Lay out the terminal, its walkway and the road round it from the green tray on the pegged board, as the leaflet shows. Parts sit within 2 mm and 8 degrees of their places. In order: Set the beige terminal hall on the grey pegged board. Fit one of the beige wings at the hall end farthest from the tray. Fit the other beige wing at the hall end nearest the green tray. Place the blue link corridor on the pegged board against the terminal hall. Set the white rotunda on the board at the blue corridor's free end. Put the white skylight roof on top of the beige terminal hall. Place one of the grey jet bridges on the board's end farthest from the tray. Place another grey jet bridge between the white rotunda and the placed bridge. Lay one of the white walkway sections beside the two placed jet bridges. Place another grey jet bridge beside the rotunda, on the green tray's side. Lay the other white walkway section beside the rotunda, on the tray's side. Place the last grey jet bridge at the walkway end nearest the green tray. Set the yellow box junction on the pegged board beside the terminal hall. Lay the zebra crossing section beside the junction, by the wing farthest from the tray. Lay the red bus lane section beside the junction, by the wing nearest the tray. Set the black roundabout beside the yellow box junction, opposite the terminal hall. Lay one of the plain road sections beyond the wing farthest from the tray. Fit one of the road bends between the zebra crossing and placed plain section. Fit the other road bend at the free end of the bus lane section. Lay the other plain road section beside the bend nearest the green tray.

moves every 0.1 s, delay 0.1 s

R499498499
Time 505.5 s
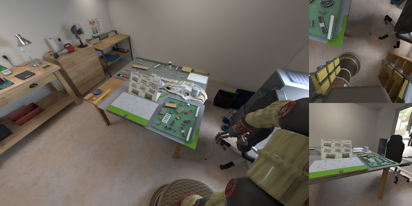C547 R638696330500600500599500488132e592548277

B501501500
B505504500
B509508500
B514512500
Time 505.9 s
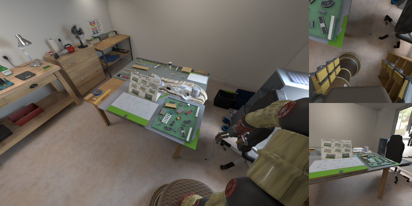C547 R638695331500600500599500488132e591548277

B519515500
B523519501
B527523501
B530526500
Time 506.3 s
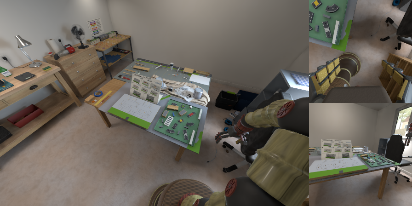C547 R637696331500600500599500489132e592548276

B534529500
B537531501
B540533501
B542535501
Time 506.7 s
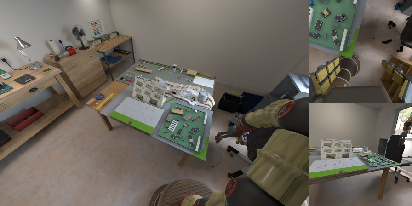C547 R638695331500600500599500488132e593548275

B543537500
B544537500
B545538501
B545538501
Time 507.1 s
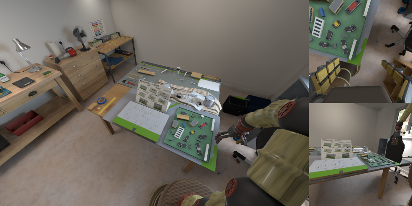C547 R638695331500600500599500488132e593548274

B544537501
B543536501
B542535501
B540534500
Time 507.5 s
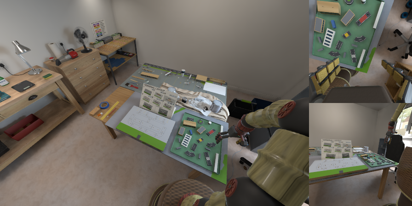C547 R638695330500600500599500488132e593548274

B537532500
B534529501
B531526501
B527523500
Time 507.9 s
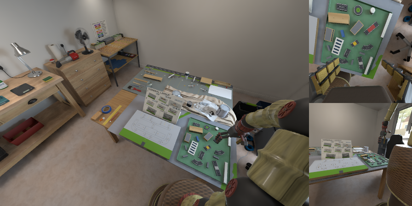C547 R638695330500600500599500488132e593548274

B523520500
B519516500
B515512500
B510508500
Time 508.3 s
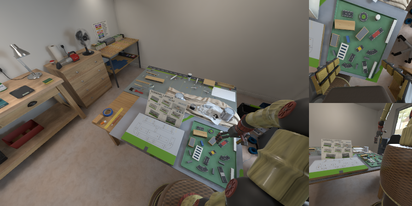C547 R638695330500600500599500488132e593548275

B505504500
hold
hold
hold
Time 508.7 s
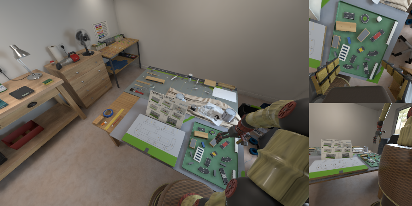C547 R638695330500600500599500488132e592548276

hold
R498499501
R495498508500499500500
R491498516500497500460
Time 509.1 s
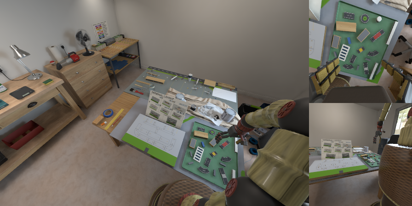C547 R638696331500600500599500489132e592548277

R486498529500489500460
R481498539500481500460
R479498545500476500500
R478498547501474500500
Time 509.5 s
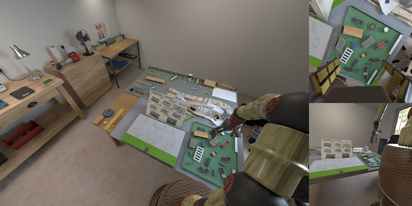C547 R631695345500600499600500508130e590550283

R478498547501473500460
R478499547502473500460
R480504544501474501460
R482511540501475501467
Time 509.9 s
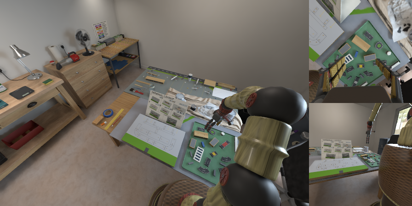C547 R623696365500600499588500547098e587555294

R485525532501475500500
R488538525502474500500
R491546517502473500500
R494549512501473500500
